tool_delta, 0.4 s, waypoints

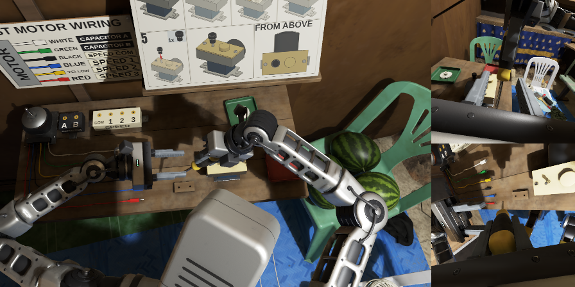R -25 867 348, -57 82 -1, 82 57 9, 29. L -89 884 344, 97 18 13, 12 5 -99, 46. Base. Camera 1860, 0 91 41, 100 0 0

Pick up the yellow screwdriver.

R516493484474506524490 L450466487488468503500 B500500500
